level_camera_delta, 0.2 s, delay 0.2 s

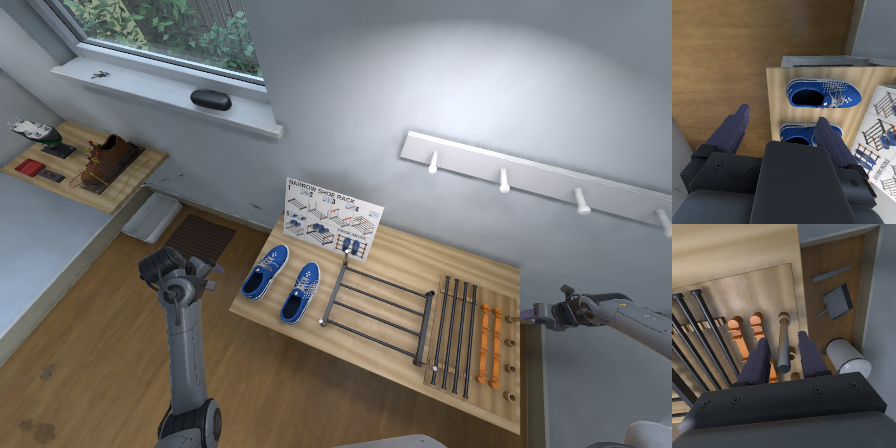R 711 881 63, -1 100 -1, 94 0 -35, 40. L -407 721 151, 0 100 0, 52 0 85, 94. Base. Camera 1791, 0 89 45, 100 0 0

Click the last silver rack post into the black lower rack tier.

R500534501500500499500 L500500500 B500500500
